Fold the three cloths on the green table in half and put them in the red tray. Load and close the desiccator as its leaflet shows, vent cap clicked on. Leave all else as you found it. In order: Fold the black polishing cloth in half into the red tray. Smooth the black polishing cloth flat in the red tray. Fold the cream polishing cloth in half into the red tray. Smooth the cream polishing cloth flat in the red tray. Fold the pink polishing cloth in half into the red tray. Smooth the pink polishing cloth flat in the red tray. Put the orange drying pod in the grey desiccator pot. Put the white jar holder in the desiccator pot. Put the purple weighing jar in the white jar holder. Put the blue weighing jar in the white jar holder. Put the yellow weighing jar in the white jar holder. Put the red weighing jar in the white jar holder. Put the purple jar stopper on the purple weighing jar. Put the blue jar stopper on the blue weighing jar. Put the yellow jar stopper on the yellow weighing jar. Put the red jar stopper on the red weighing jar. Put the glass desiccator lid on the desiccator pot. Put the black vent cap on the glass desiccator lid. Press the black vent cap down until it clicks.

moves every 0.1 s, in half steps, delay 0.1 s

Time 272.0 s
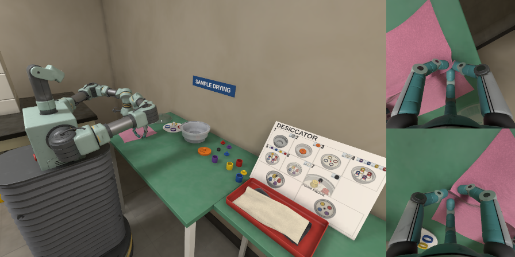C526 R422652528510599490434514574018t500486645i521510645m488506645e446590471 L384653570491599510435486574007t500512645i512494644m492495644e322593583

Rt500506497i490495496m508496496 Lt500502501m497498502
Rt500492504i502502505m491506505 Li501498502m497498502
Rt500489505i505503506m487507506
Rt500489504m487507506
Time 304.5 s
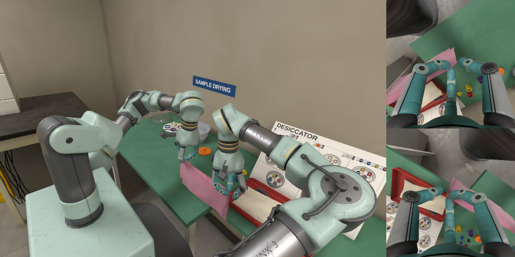C526 R532611362509599489436514575013t500474646i508502642m492502642e562563310 L496611405491599510435486575012t500526647i511497643m495499641e445566439

B500490500
B500491500
B500491500
B500493500
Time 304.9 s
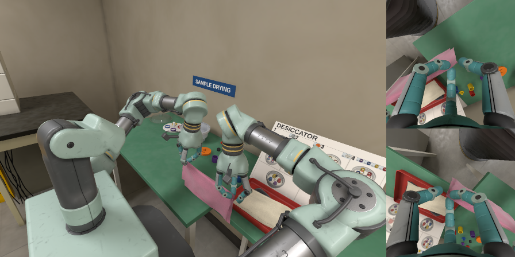C526 R534611359509599489436514575013t500474646i508502642m492502642e565563307 L498611401491599510435486575012t500526647i511497643m495499641e448566436

B500494500
B500495500
hold
hold
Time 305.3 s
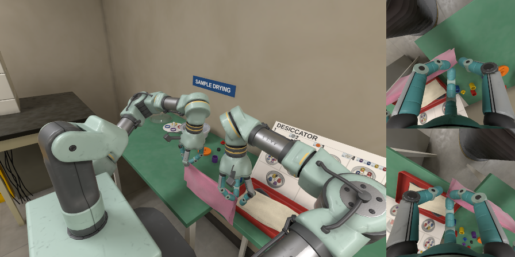C526 R536611357509599489436514575013t500474646i508502642m492502642e566563304 L500611400491599510435486575012t500526647i511497643m495499641e449566434

B500499500
B500496500
B499493500
B499492500
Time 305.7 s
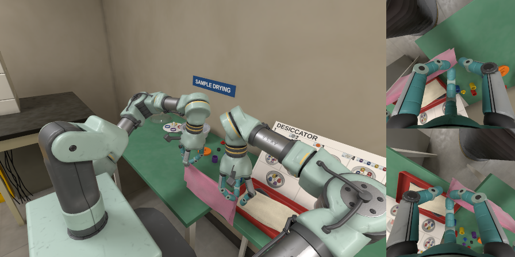C526 R536611357509599489436514575013t500474646i508502642m492502642e567563304 L500611399491599510435487575012t500526647i511497643m495499641e450566433

B500491500
B500493500
B500495500
hold
